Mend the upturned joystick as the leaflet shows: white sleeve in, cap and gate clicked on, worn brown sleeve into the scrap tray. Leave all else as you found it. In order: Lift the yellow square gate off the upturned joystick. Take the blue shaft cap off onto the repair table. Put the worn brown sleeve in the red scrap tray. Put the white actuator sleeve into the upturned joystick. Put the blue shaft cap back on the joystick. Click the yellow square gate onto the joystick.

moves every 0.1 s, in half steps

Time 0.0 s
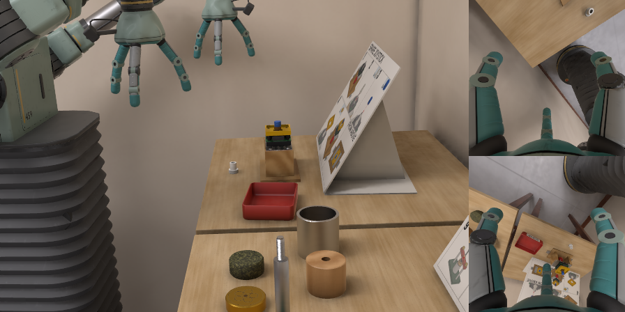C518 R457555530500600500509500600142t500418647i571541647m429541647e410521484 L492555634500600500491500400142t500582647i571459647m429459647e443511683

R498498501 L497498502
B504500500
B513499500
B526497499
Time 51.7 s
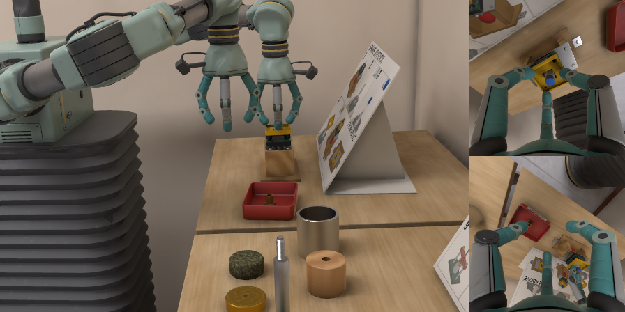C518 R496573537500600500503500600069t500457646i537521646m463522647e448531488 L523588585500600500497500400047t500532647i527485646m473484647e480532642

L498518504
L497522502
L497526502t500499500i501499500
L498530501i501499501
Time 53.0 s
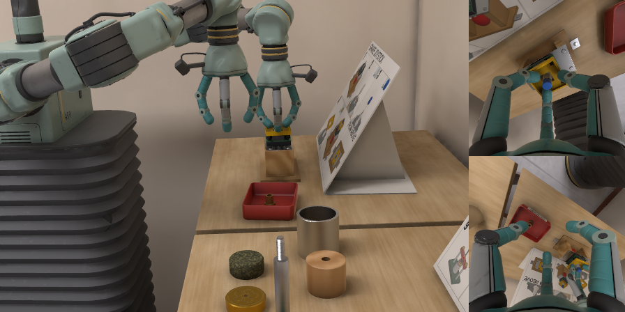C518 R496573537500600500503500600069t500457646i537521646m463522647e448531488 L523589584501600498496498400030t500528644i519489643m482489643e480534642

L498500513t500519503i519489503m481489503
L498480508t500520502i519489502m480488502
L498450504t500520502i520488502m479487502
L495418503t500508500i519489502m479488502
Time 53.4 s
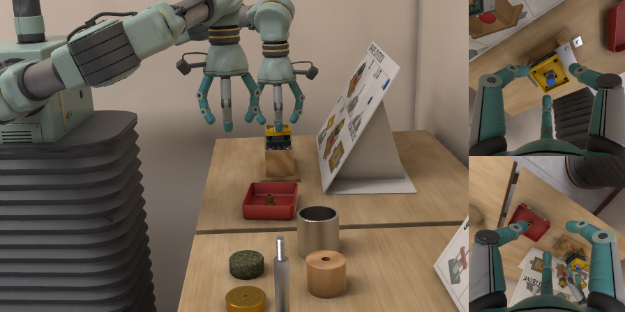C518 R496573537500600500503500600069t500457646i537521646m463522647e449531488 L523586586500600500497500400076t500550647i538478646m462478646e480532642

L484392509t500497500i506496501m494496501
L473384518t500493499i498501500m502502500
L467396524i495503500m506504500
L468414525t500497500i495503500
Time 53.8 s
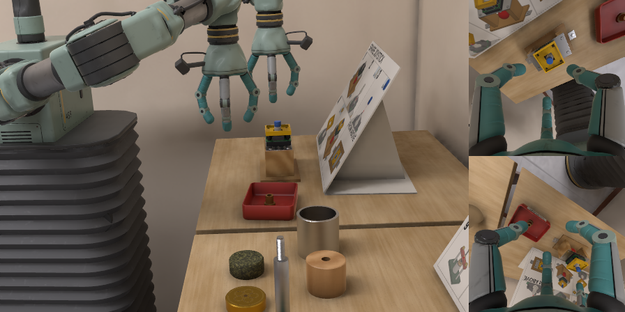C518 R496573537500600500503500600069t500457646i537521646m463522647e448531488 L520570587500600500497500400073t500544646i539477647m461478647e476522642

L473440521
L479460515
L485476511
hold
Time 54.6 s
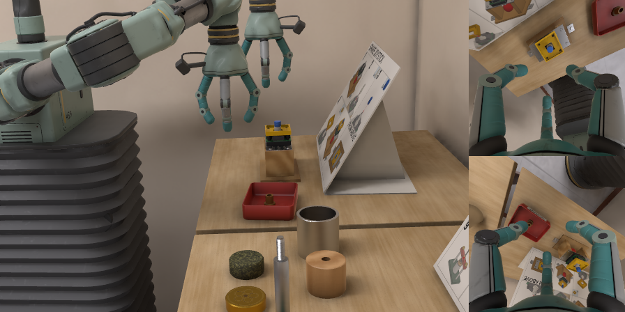C518 R496573537500600500503500600069t500457646i537521646m463522647e448531488 L517563590500600500497500400070t500543647i537478647m462478647e474516645

L497498502
hold
hold
hold
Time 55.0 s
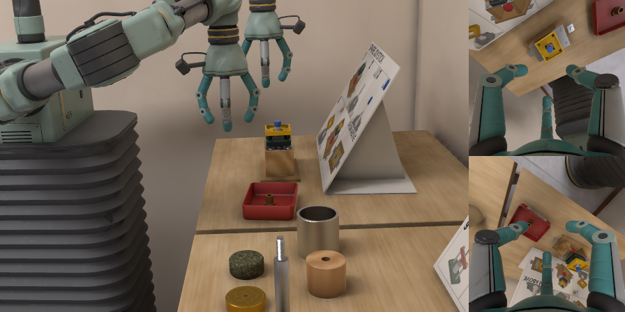C518 R496573537500600500503500600069t500457646i537521646m463522647e448531488 L517563590500600500497500400070t500543647i537478647m462478647e474516645

done
